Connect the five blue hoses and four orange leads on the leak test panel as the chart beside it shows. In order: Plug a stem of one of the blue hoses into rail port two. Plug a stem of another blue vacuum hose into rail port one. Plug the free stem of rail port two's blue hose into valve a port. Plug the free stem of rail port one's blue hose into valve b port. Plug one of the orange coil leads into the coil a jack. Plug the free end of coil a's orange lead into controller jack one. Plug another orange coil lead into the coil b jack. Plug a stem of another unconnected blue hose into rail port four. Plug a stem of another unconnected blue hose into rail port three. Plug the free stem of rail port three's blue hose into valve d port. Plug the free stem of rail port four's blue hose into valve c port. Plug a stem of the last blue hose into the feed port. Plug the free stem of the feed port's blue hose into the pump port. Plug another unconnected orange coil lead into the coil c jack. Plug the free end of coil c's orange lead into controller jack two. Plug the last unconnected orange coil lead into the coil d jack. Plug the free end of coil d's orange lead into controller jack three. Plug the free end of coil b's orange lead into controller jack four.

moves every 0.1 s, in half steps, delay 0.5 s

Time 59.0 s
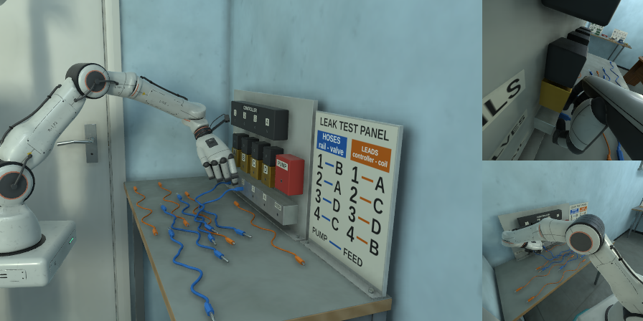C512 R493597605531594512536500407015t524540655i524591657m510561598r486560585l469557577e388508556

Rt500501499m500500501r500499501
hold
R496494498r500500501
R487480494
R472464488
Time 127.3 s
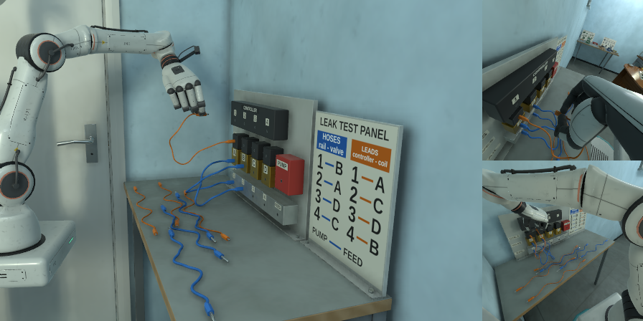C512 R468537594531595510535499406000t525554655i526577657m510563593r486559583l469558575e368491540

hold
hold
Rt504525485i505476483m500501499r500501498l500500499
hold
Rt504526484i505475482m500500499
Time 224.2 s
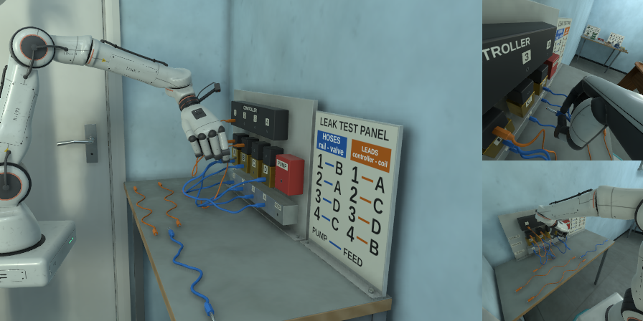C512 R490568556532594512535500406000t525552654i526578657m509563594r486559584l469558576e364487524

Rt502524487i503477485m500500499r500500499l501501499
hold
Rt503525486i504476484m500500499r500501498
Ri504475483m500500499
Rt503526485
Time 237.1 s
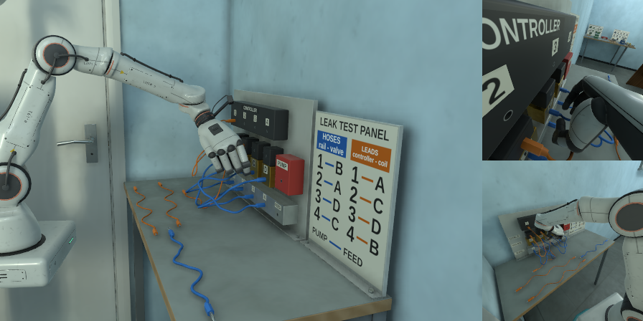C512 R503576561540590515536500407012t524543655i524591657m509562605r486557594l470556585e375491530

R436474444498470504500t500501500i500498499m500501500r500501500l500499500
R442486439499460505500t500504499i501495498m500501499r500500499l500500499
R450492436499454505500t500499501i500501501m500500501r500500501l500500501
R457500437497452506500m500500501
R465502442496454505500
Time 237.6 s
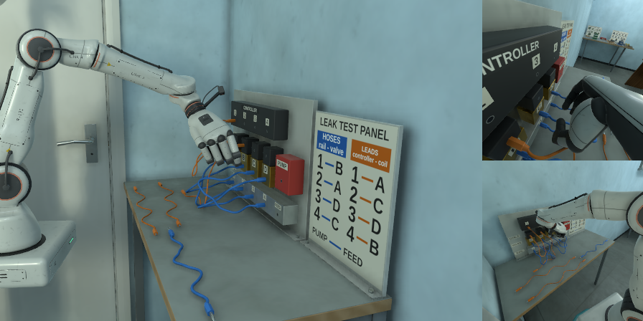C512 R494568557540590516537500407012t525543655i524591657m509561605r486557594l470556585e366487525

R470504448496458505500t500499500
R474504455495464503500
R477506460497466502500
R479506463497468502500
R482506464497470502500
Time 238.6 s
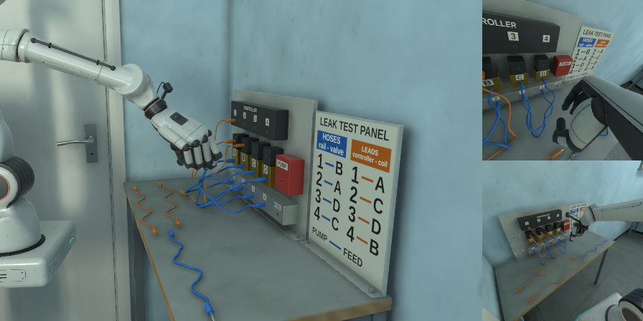C512 R471566530514594531591500458010t524544655i525589657m509562605r486557594l469556585e329486512

R478518462496462500500
R477524460496460500500
R475532457496456500500
R474540458496454500500
R475554459496454500500
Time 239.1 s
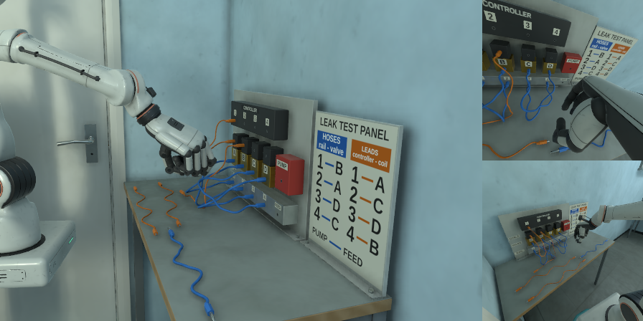C512 R465570520503595531599500488010t524544655i525589657m509562605r486557594l470556585e331485515

R477566464496458500500
R482574473497470499500
R490570487497486499500
R495558496498494501500
R497540499
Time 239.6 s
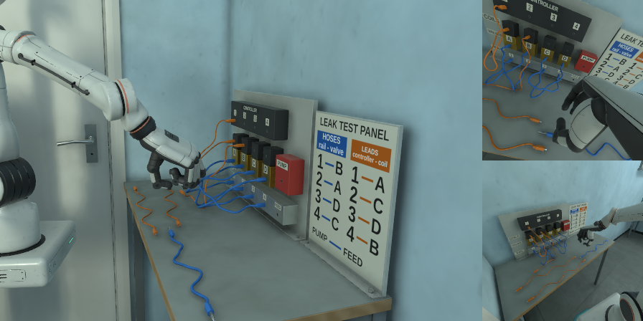C512 R458578509493596525596500528010t524544655i525589657m509562605r486557594l470556585e343484514

R499524498
R498508501
hold
hold
hold
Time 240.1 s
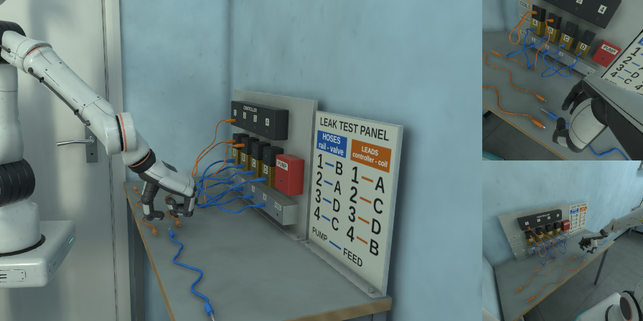C512 R455596504489597522589500546010t524544655i525589657m509562605r486557594l470556585e354485508

hold
hold
R500500500
hold
hold
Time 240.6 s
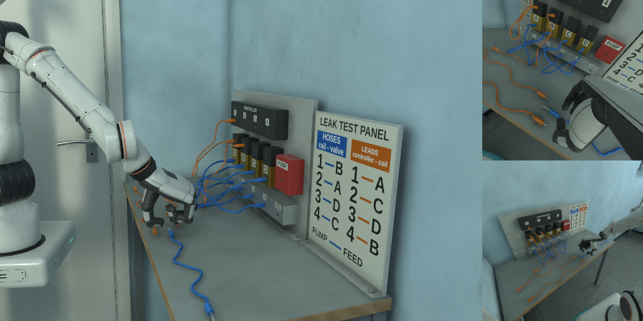C512 R455598504489597521589500545010t524544655i525589657m509562605r486557594l470556585e355485508

hold
R501512511500498500500
R503526521502494499500
R502536524502494499500
R501534518499496498500
R500526512
R500516504
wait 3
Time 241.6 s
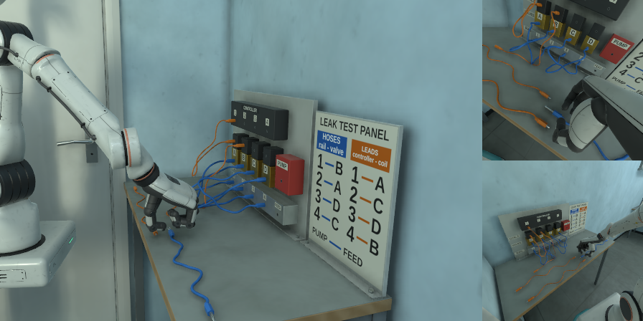C512 R456604508488597521587500549010t524544655i525589657m509562605r486557594l470556585e359486507

Rt500505500i500495500
R500500500
Rt500505500i501495500
Rt500503500i501494500
Rt500502500
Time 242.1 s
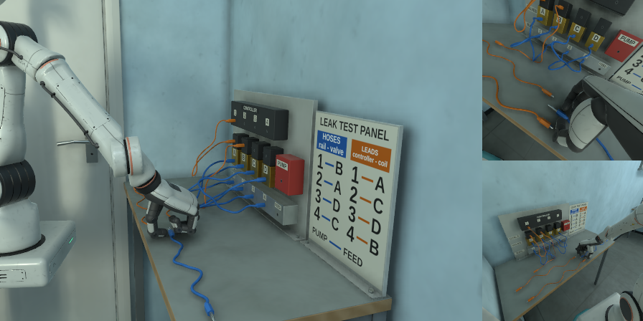C512 R456607509489597521587500549010t524544655i525589657m509562605r486557594l470556585e360486507

Rt500503500i500494500
Rt500503500i500499500
Rt500502498i500496497m500500499r500500498l501500498
R497500499t500504498i501494497m500500498r500500497
Rm500500497l500500497
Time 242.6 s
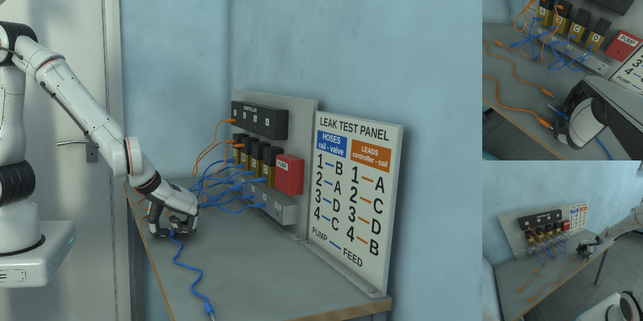C512 R456608509489597521587500549000t525551655i526581657m509562605r486557594l470556585e360486507

Ri501496499r500500498
Rt501504498m500500498
Rt501505498i501496498r500501498l501501499
R500494500t501506497i501495497m500500498l501501499
R500486500
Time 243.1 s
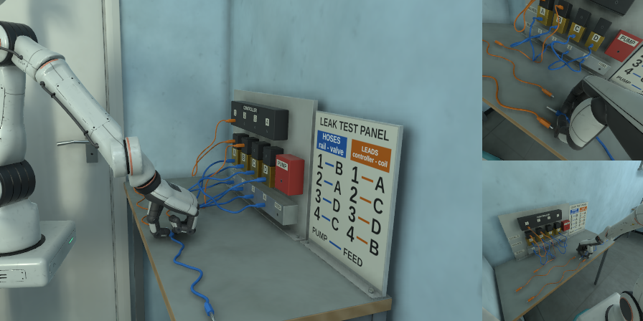C512 R456608509489597521587500549000t524552654i526578656m509562603r486557592l470556583e360486507

R500470500t501507497i501493497r499500499l500500499
R498452501
R504432500501506502500t501508496i501492496m500500499r500500498l500500499
R511420499501518502500t501509496m500500498
R519418496501532502500
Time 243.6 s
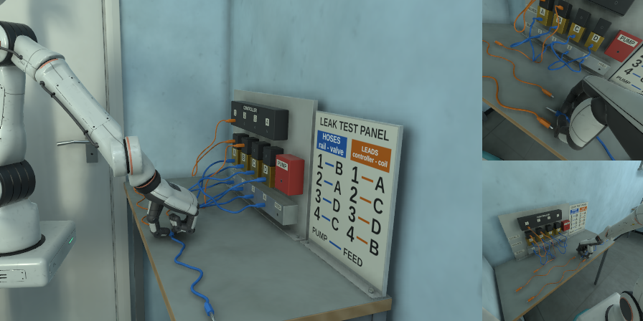C512 R456607509489597521587500549000t524552655i527578657m509562600r486558590l470557581e360486507

R526428497503544501500t502511495i502490495l501500499
R529444498503548501500
R529450498503550501500
R528458500503548501500t502512494i502489494m500500499r499501499l500500499
R528466500502546499500
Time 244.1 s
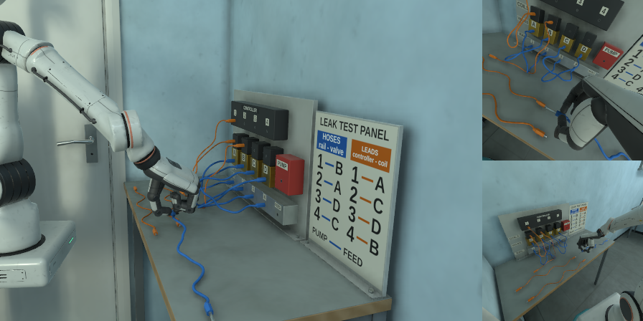C512 R459588509491597523593500536000t524552655i526578657m509562598r486558588l469557580e348484512

R527472499500546500500t502513493i501488493m500501498r500501498
R527478499499542498500
R525484500501538497500t502515493i501487493l501501499
R525490500501538497500
R526496501502538499500t503516492i503486492m500500499
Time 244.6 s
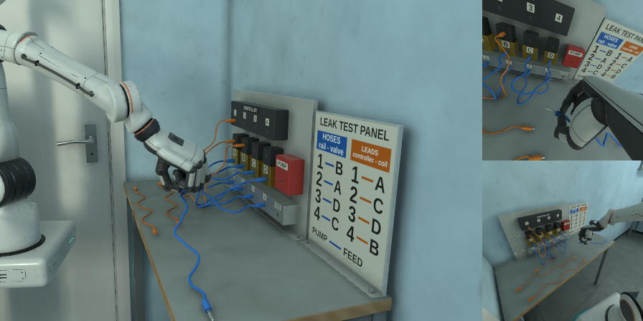C512 R467575509502596528600501492000t525552655i528578657m509562597r486558587l469557579e338485515

R526500501500536500500
R528506500499536498500t503517491i503484491r499500499l500500499
R528512500499536498500
R529516502502538499500t503518491i503483490m500500499r500500499
R533522502501542497500
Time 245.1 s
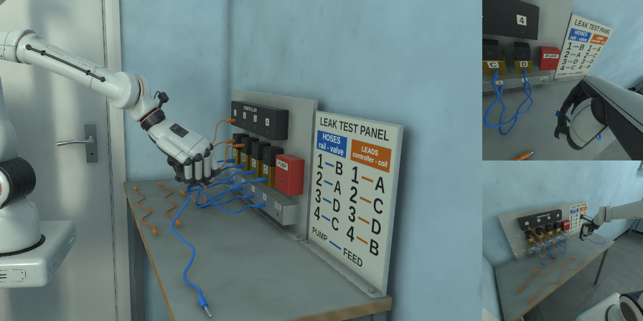C512 R475572509513595528590501455000t524552655i526578657m509563596r486559585l470558577e336485514

R536528503501544497500t503519490i503482489r500501499l501500499
R546534504501546497500
R555538508501546497500t503520489i502481488m500500499r500501499
R561542514499538498500
R558538517499524498500
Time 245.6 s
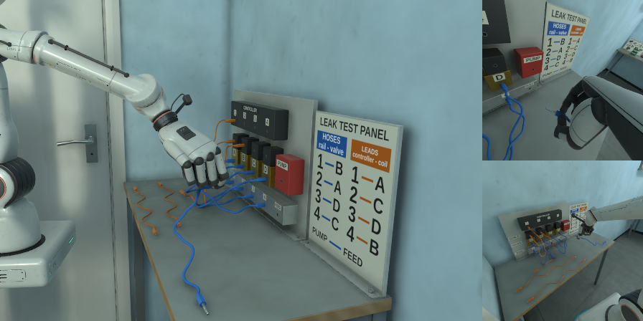C512 R483575509523595522568501427000t525553655i529578657m509563594r486559584l469558577e344484513

R546528515500512500500t504521488i504480487m500500499r499500499l500501499
R532518512500504500500
R515508505t504522487i504479486r500500498
Rt504523487i504478486m500501499l501500499
hold
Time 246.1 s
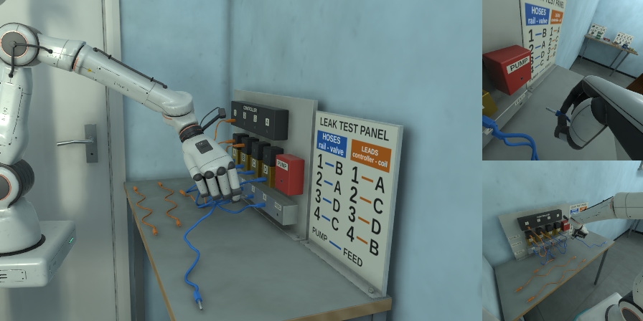C512 R499585511531594513538500408000t524553655i526578657m509563593r486560583l470558576e367487516

Rt504524486i504477485m500500499r500501499
R499498498
Rt504525485i505476484m500500499l500500499
R510502501
R534510511499502498500t504526484i505475483r499501499
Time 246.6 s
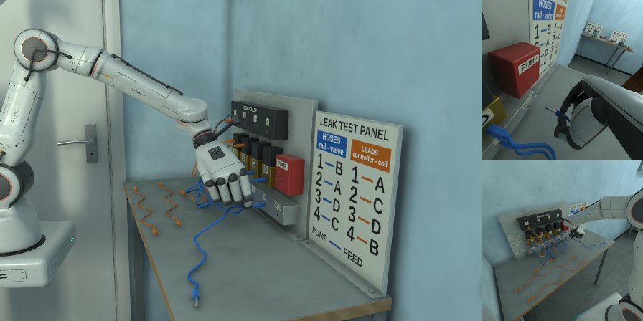C512 R503587513531594513536500407000t524553655i526578657m510564592r486560582l469558574e373489518

R548522516
R547536517500502500500t504523486i505478485m500501498r499501498l500501499
R532540512502502499500t504523487
R517534506t505525485i506476484
R505522501t505528483i506474482
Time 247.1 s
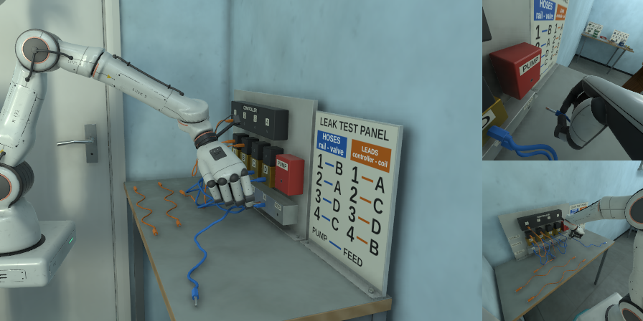C512 R507588514532594512536500407000t525553655i526578657m510563591r486561581l469558573e376490518

Rt505527484i506475483
Rt504523487i505478486m500500498r500501498l500501499
Rt504518490i504482489m500501497r500501497l500501498
Rt503514492i503486491
R498498501t503513493i503487492m499500500r500500499l501500500
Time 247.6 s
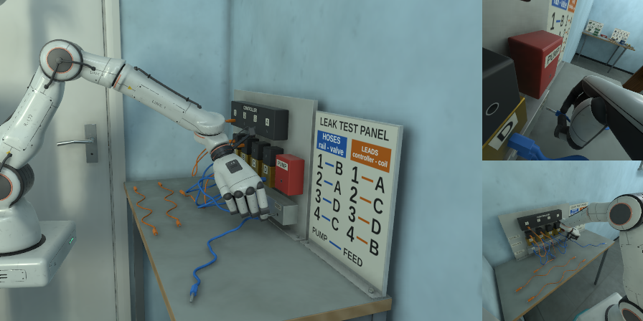C512 R515597516532594512535500406000t524553655i526578657m510564589r485561579l468559572e386495521

R502500503r500500501
R505500504
R506498503m500499502r500500501l501499501
R508498502
R507498501
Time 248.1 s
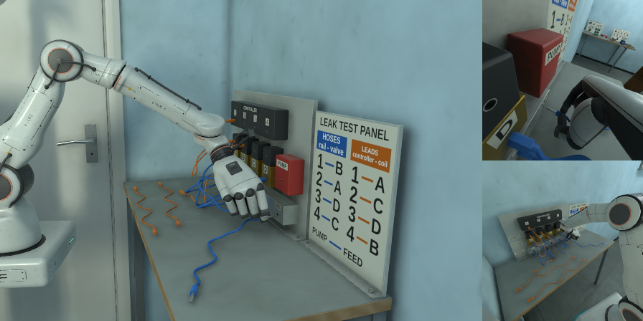C512 R515598516532594512535500406000t525553655i526578657m509565586r485562577l468561570e387495521

R504498500
hold
R500498500
hold
hold
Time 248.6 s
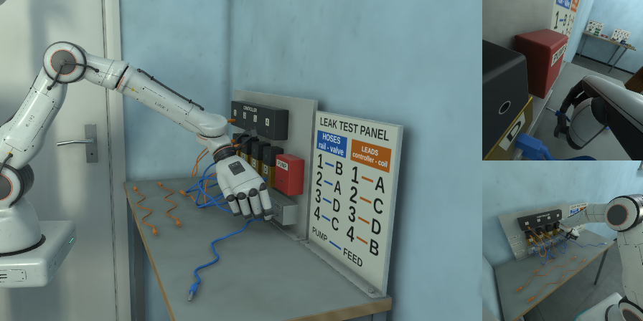C512 R517598518532594512535500406000t525553655i527578657m509564589r486562579l468560571e389496521

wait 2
R500496500
R502492503501498497500
R505492504501498495500
R506492503t503515492i502486491l501500501
R506494503501500495500t503517490i502483489
R509494504t504520489i503480487
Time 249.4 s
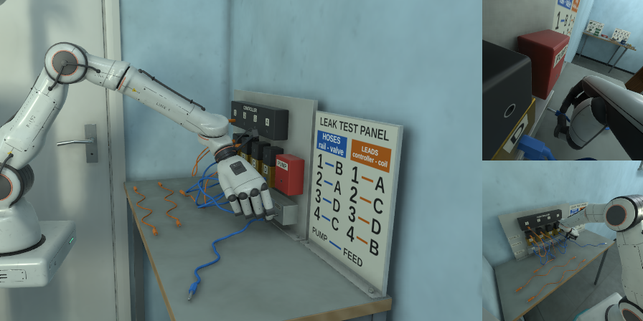C512 R518598518532594512535500406000t525553655i527578657m509564589r486562579l468560571e389496521

R510492506503498494500t504522487i502477484
R511492507502498492500t505525486i502474482
R510494506502500492500t507527484i505473481
R512492505503500494500t508527484i506473481
R512492505503500494500
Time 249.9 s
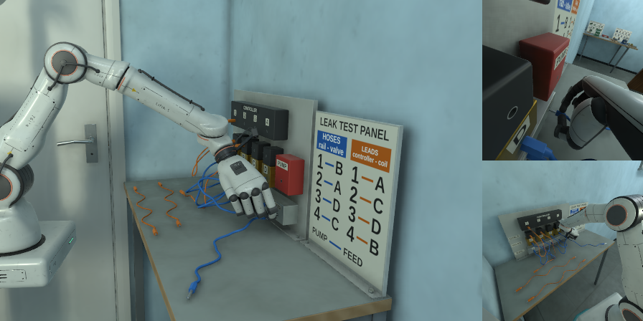C512 R519597518535593513535500406000t524553655i529579658m509564589r486562579l469560572e389496521

R515492505
R515490505501500495500
R516490507502498492500t506527484
R517492509502498492500
R521492509
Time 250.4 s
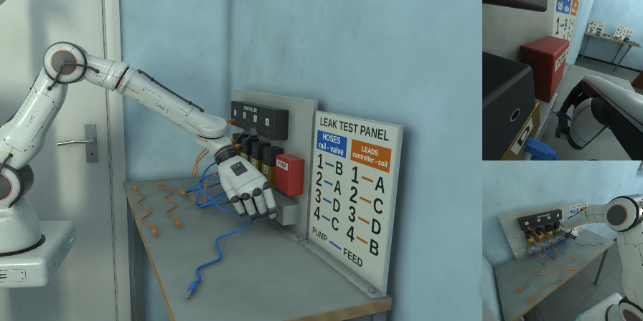C512 R521597519539591515536500407000t522553654i526578658m509564589r486562579l469560572e389496521

hold
R500500500500500500500
hold
hold
hold
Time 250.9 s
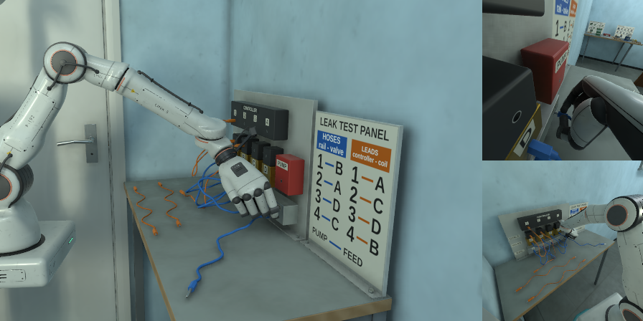C512 R523596520543589516535500406000t519554654i526579658m509564589r486562579l469560572e389496521

hold
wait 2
Rt506521489i505478486
Rt502507497i502492496
Rt500499500i500501500
Rt500498500
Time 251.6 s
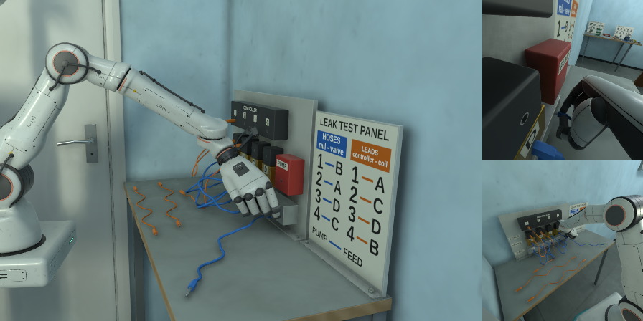C512 R524596520542589516535500406000t520554655i526579658m509564589r486562579l469560572e389496522

Rt500498500i500502500
Rt500497500i500502500
Rt500494500i499507500m500499503r500499502l500499502
Rt502492500i498509499m500499508
Rt503496500i499506499m500497510r500497508l501497507
Rt503500500i500501499m500499510r500498505l502496506
R494498497499500503500t502502500i500498499m500500503r500498509l501498507
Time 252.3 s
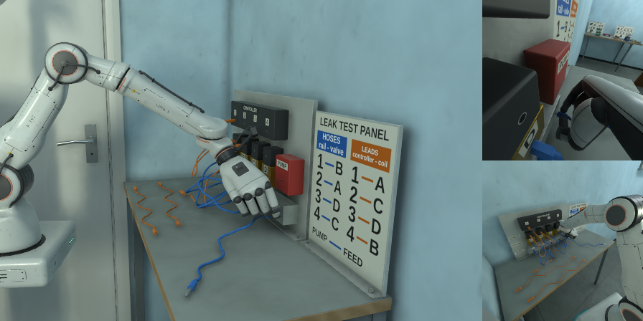C512 R523596520543589516535500406000t520551655i526581658m509564589r486562579l469560572e389496521

R476498491496500509500m500500503r500499507l501500505
R463498484495498515500m500500503r500499506
R471498489497498511500i500499500l501500502
Rm500501503l500500502
hold
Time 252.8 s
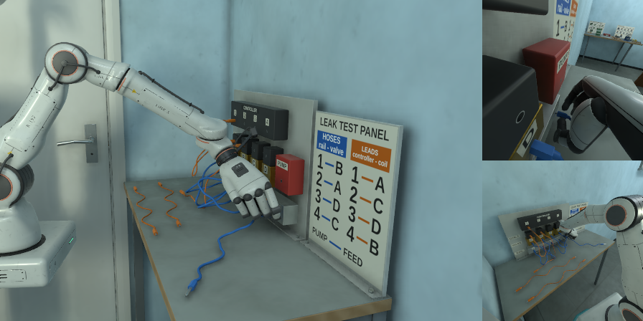C512 R523597520542589516535500406008t523545655i525588657m509561601r486558586l469555579e389496521

Rm500501502
hold
R499498498
Rt500502500i500497500
R500498500t501505500i501495500
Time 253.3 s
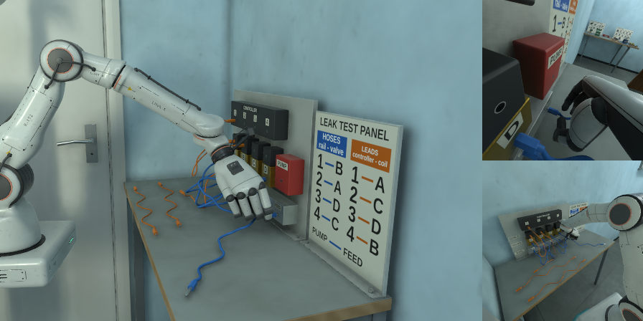C512 R517597518535592514536500407007t524546655i525587657m509561604r486557594l470556584e387495521

Ri501495500
Rt500504500i501494500
Ri500495500
Rt500503500i501494500
Rt500504500i501494500
Rt500504499i500498499
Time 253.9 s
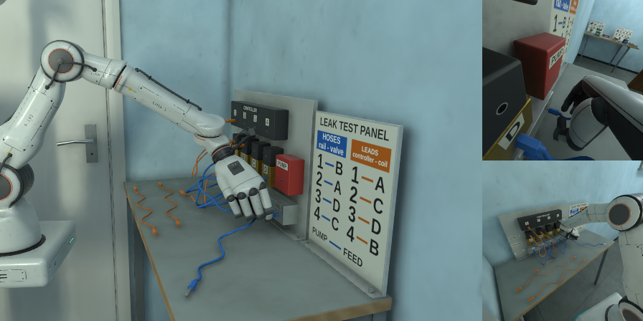C512 R518597518535593514536500407001t525550655i526583657m509562605r486557594l469556585e387495521

Rt500501499i500498499
R499500498t501505497i501494496m500500499r500500499l501500499
Ri501494497m500500497r500500498l501500498
Rr500500497l501500497
Rm500500497
